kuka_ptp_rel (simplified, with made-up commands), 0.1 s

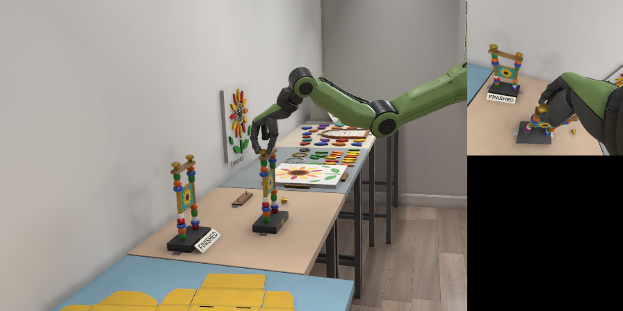R joints 53 39 66 -93 56, 608 -567 246, 20 4 -98, 19 -98 0, 14, tips 10 32 123, 25 60 126, 5 61 125, -10 43 56. Torso joints 698. Base. Camera 1554 459 554, -62 -76 -22, -77 64 -6

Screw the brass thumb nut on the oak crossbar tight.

PTP_REL {A1 -0.82, A2 0.16, A3 1.08, A4 0.00, A5 2.64}
GRIP(0.0)
SET_index({index_x -0.1, index_y -0.8, index_z -1.1})
